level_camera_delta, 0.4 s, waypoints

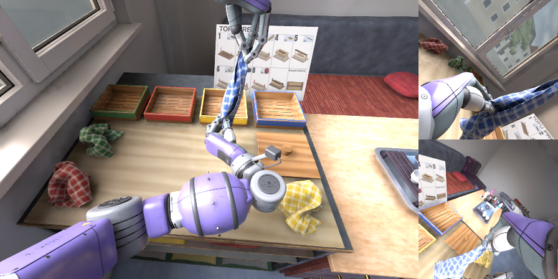R 76 178 387, 8 99 -15, 100 -8 4, 0, tips 13 50 123, 22 51 126, 3 51 127, -13 47 122. L 38 350 365, 13 6 99, 99 -1 -13, 0, tips 16 -41 126, 22 -55 127, 5 -53 127, -13 -48 122. Base. Head 0 50. Camera 540, 0 77 64, 100 0 0

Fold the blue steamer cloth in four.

R497502497505470500500t508537476i495472485m503483491 L471486487501530500500t506450472i496530485m500515491r500500500 E500500
